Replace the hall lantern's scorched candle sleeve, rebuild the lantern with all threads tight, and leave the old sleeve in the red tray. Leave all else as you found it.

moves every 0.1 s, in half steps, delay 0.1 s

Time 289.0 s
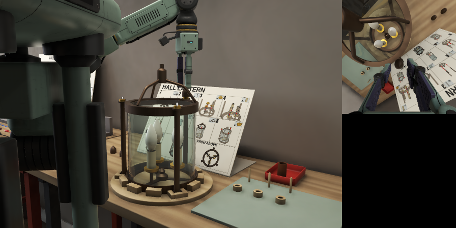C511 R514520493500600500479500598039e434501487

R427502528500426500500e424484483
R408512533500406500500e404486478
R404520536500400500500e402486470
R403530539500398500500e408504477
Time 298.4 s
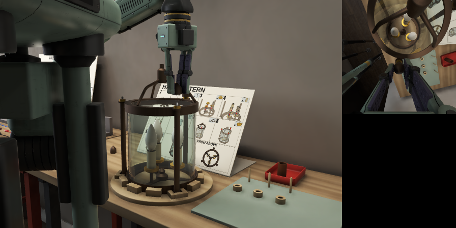C511 R506520443500600500584500555023e433494483

hold
hold
hold
R500514500
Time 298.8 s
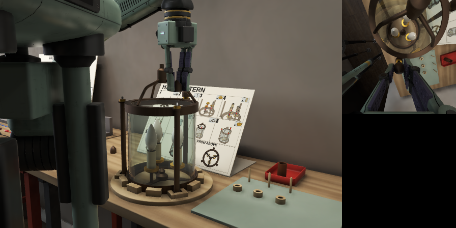C511 R506519443500600500584500555023e433494482

R500528500
R498534501
R498530501e497516511
R500522500
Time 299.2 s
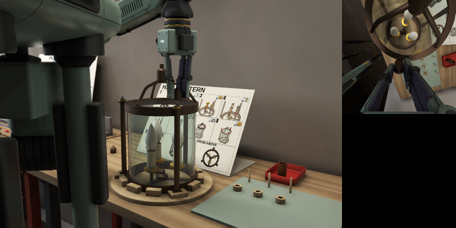C511 R506524443500600500584500555023e432495483

R500514500
R500508500
hold
hold
R502502499
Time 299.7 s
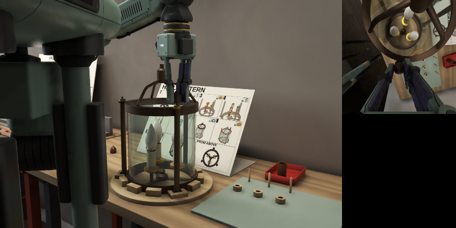C511 R506526443500600500584500555023e432497484

R502496499
R502490499
R499484498
R500482500
